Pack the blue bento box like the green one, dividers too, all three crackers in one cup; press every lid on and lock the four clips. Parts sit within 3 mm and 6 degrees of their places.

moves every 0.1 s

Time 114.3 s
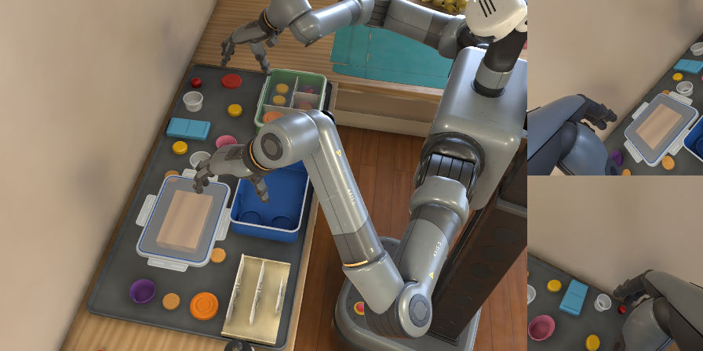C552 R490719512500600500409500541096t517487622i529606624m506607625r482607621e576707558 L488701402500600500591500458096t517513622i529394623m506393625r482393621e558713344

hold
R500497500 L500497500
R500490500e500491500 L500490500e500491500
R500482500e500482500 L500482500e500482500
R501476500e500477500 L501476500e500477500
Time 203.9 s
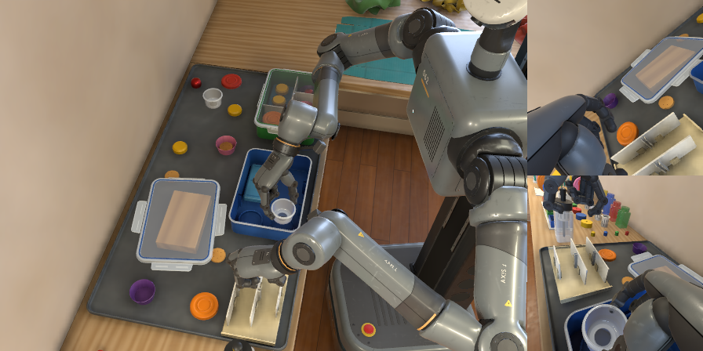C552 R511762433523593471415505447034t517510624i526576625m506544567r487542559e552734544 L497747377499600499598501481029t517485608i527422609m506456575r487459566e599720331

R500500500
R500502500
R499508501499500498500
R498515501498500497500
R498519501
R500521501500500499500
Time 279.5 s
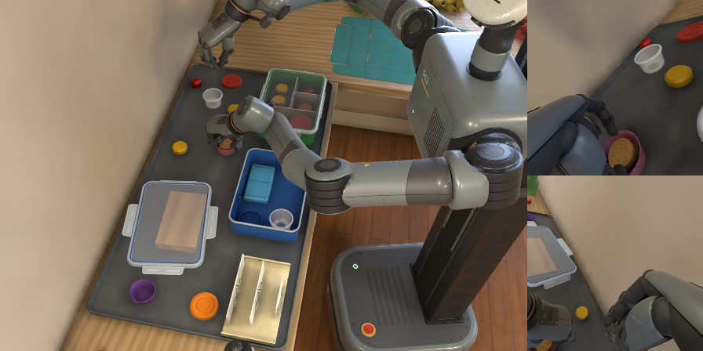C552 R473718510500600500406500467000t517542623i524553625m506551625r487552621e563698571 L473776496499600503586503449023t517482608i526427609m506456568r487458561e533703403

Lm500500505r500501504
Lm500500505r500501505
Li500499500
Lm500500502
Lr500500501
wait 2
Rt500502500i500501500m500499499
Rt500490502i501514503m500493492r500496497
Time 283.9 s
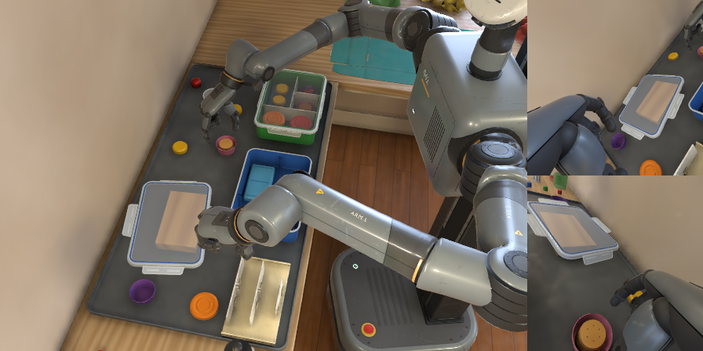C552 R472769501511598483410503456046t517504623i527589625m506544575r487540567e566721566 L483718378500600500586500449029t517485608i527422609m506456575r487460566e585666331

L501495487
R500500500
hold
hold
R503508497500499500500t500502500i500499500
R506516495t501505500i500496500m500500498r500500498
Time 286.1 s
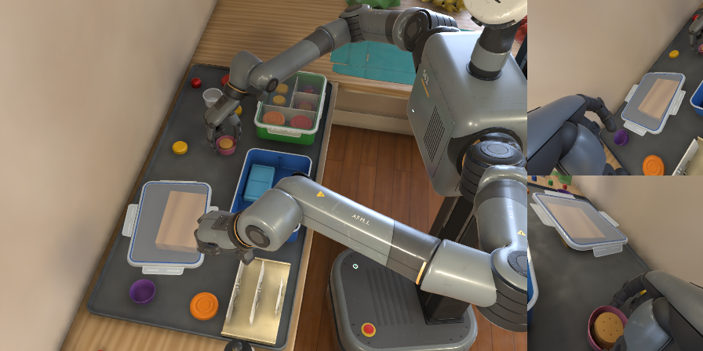C552 R474776498512598483411503455033t517512624i526579625m506544572r487540564e567724565 L483718376500600500586500449029t517485608i527422609m506456575r487460566e587666331

Rt500505500m500500497r500500497
Rm500500497r500501498
R499494502
R497485505
R497476504
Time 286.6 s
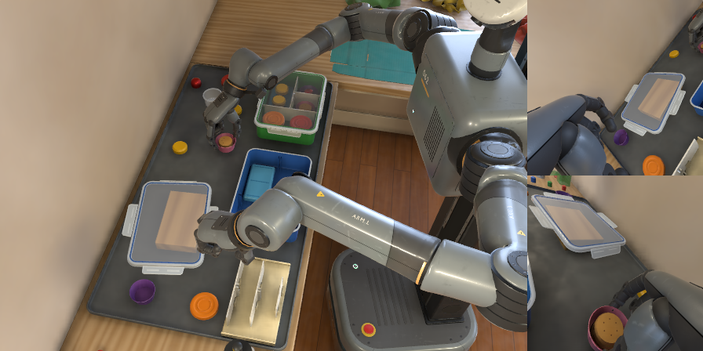C552 R474773499512598483411503455033t516512624i526579625m506544568r487541561e567723565 L483718376500600500586500449029t517485608i527422609m506456575r487460566e587666331

R501470500
R507466493
R515463483500499500500
R523469474500496500500
R531482465500491500500
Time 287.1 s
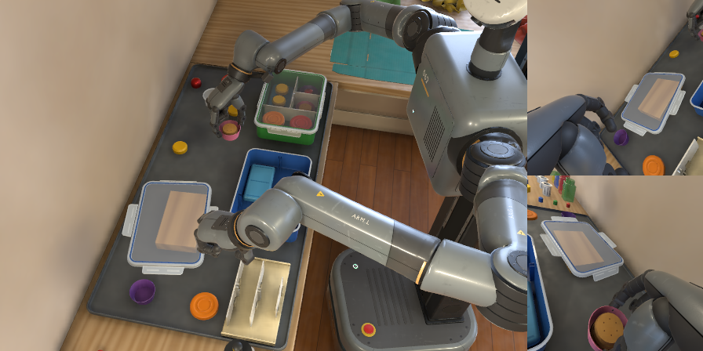C552 R479756493512598483412502453033t516512624i526579625m506544568r487541561e566717568 L483718376500600500586500449029t517485608i527422609m506456575r487460566e587666331

R537493458500488499500e497500499
R540498455500486499500
R540500454499486499500
R541500453499486500500
R539500455500487500500
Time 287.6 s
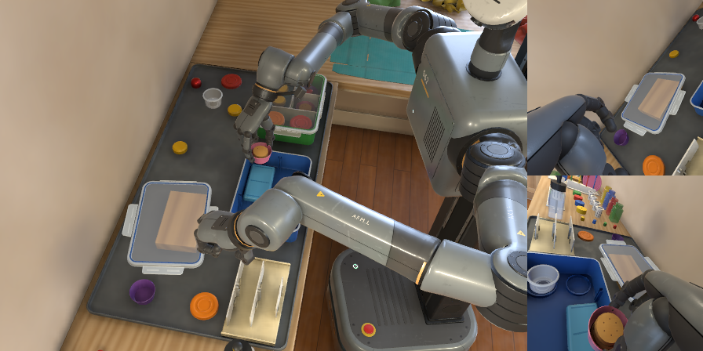C552 R498754472515598486424503435033t516512624i526579625m506544568r487541561e564720565 L483718376500600500586500449029t517485608i527422609m506456575r487460566e587666331

R537499457500488500500
R531502465500490500500
R523508474499493499500t502505500m500500499r500500499
R515514484499496499500
R507519493
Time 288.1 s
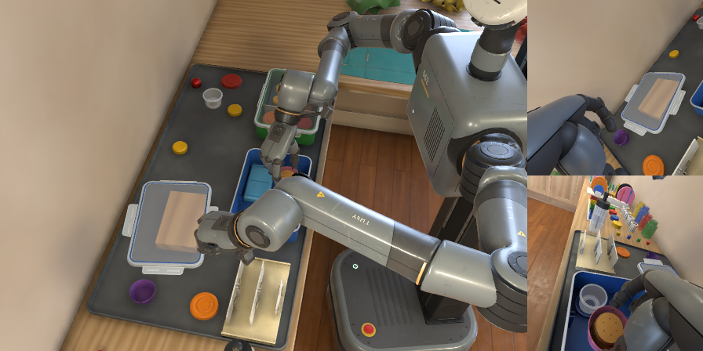C552 R515757453518598489438503422033t517511624i526579625m506544567r487541560e559727558 L483718376500600500586500449029t517485608i527422609m506456575r487460566e587666331

R503517498
hold
R500502500
hold
hold
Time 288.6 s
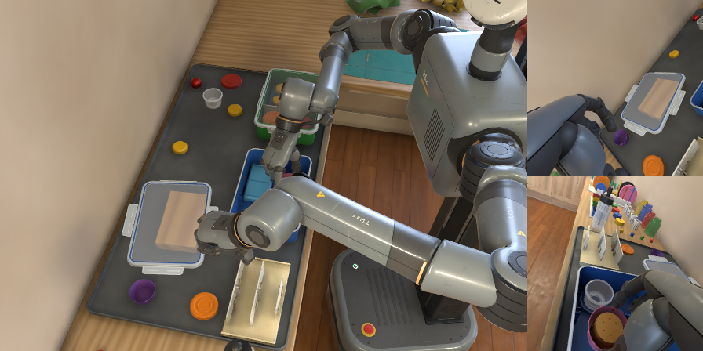C552 R516762452518598489438503422033t517511624i526579625m506544567r487541560e560729558 L483718376500600500586500449029t517485608i527422609m506456575r487460566e587666331

R500509499
R500518499
R500524499
R499525500
R500522500
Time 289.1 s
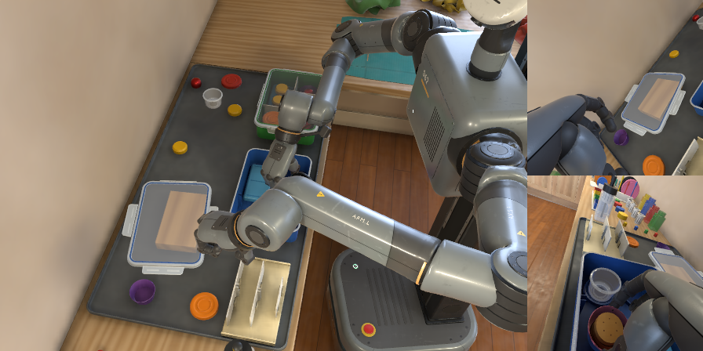C552 R516772452518598489438503422033t517511624i526579625m506544567r487541560e563732557 L483718376500600500586500449029t517485608i527422609m506456575r487460566e587666331

R500515500t500504500i499496500
R500507500t500501500i500499500
Rt500499500i500501500
Rt500499500i500501500
Rt500498500i500502500
Rt500497500i500502500
Rt500496500i500505500m500500501r500500501
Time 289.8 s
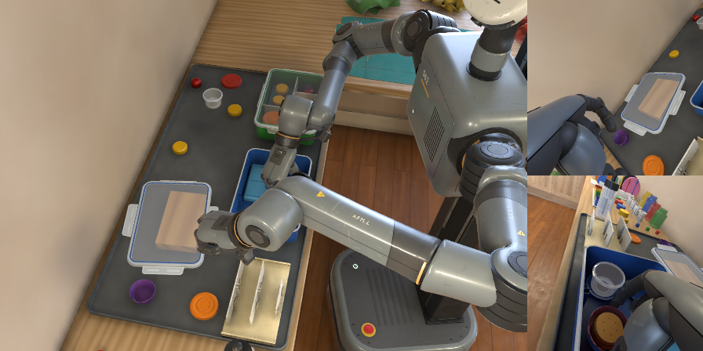C552 R516775452518598489438503422038t517508624i527582625m506544567r487541560e564733556 L483718376500600500586500449029t517485608i527422609m506456575r487460566e587666331

Rt500498500m500500504r500499504
Rm500500506r500499505
Rm500500506r500499505
Rr500500503
hold
Rm500500501r500500501
hold
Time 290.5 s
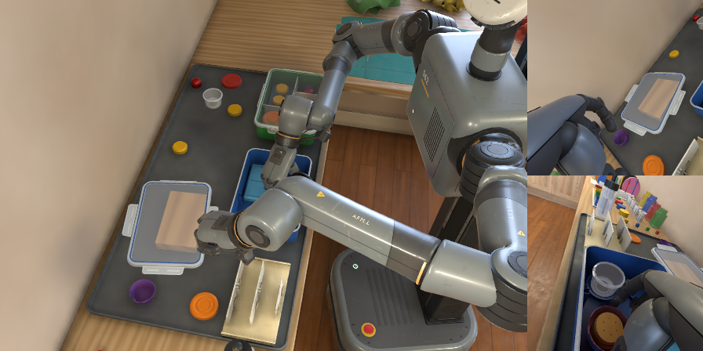C552 R516775452518598489438503422041t517507624i527585625m506544575r487540566e564733556 L483718376500600500586500449029t517485608i527422609m506456575r487460566e587666331

Lt500502503i500497505
Lt500508511i501488513
Lt500518514i502479514
Lt500524510i502478508
Li501487502
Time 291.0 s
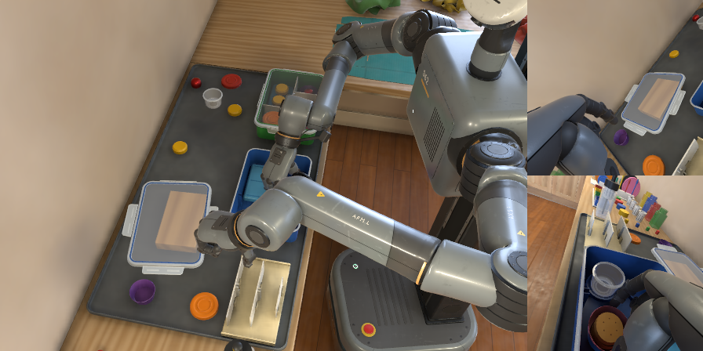C552 R516775452518598489438503422041t517507624i527585625m506544575r487540566e564733556 L483718376500600500586500449063t517507623i529397624m506456575r487460566e587666331

Li500495500
Lt500504499
hold
hold
R500492500 L492508500502495500500t500499500i500499500e494498502
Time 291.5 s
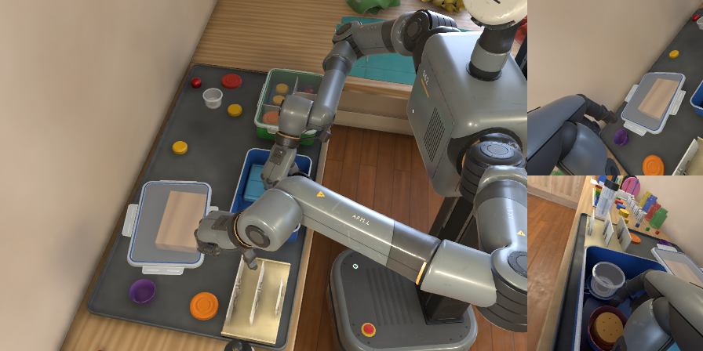C552 R516775452518598489438503422041t517507624i527585625m506544575r487540566e564733556 L483718376500600500586500450069t517513622i529397624m506456575r487460566e587666331

R500483500 L484516500504489499500t500498501i500501501
R499475500 L475524500506484499500t500498501i500503501
R498470502 L469531499508480499500t500495502i500502501
R493472510501502501500 L467533499508478500500t500493502
R486476519502506502500 L467533499508478500500t500491502i500503501m500500498r500500498
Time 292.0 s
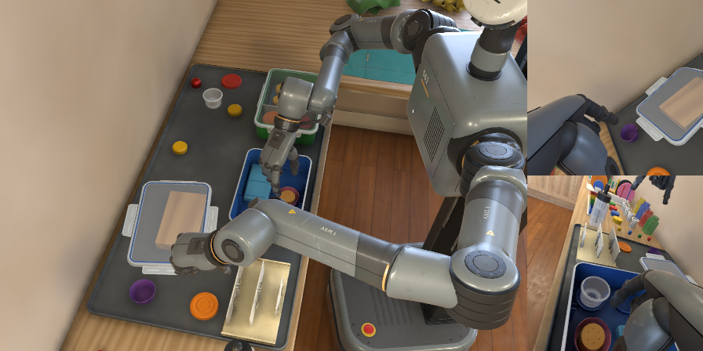C552 R514761455516598489436502423041t517507624i527585625m506544575r487540566e561728558 L468733376500599513598502481061t517506624i528400625m506456575r487460566e576670333

R477481531503509502500 L467533500508478500500t500497500i500503500m500500501r500500501
R471485541503511503500 L467534500508477500500t500497499m500500501r500500501
R467488546503513503500 L467534500508477500500i500501499m500500501
R465489548504513503500 L467534500508477500500t500497499i500502499e472522515
R465491547504513503500 L467533500508478500500t500497500i500503500e473523517
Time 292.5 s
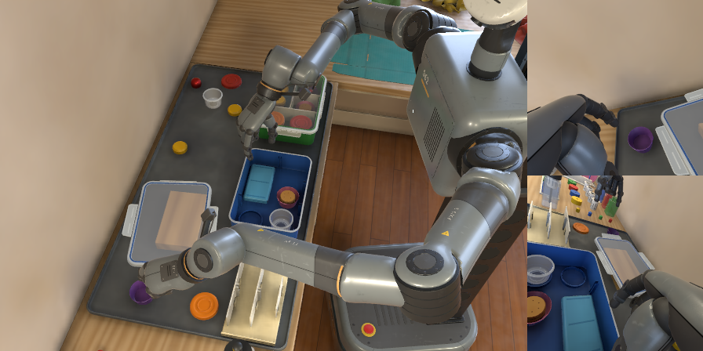C552 R499754475510599492422503438041t517507624i527585625m506544575r487540566e566719567 L452749376495597525598500519054t517501623i528404625m506456575r487460567e561680340

R465491547504513504500 L467534499509477500500t500495500i500504500e474525519
R466491548504513504500 L469534500508477500500i500505500
R467491547504513503500 L473533501507479500500
R467490545504512503500 L481529503505487500500t499498500i500501500
R471491539504511503500 L490523503502495501500t500494500i500504500m500500498r500500498
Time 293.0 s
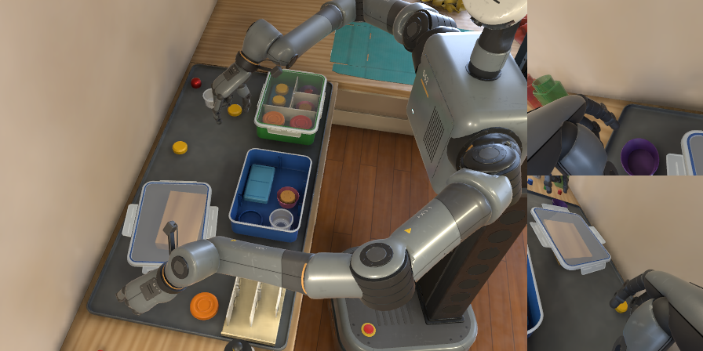C552 R478749503502600498408501460041t517507624i527585625m506544575r487540566e569712571 L436767377486593535585494552046t517496623i528410625m506456575r487460567e549693351

R478494530503508503500 L496513502t499500500i500502500m500499500r500501500
R485496521502506502500 Lt500501500m500500501r500501500
R493497510 Lm500500501r500500501
R498499503
hold
hold
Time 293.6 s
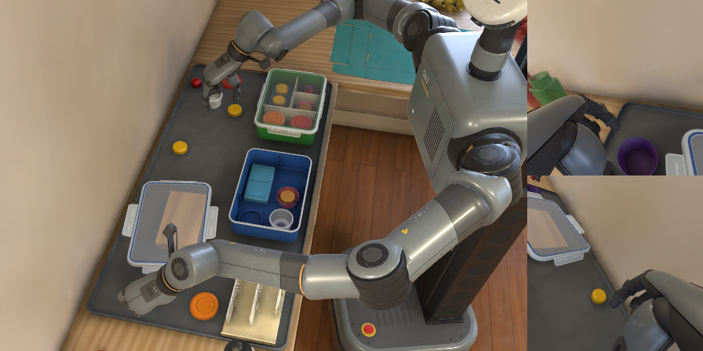C552 R472748510500600500406500467041t517507624i527585625m506544575r487540566e568710571 L436769378484593534585495552045t517496623i527412625m506456575r487460567e548696352

hold
L500500500
L499505501t500498500i500502500
L498512503t500495500i500505500m500500497r500500497
L497517505t500499500i500501500m500501500r500500499
L497517505499500500500t500495500i500504500m500500499r500500499
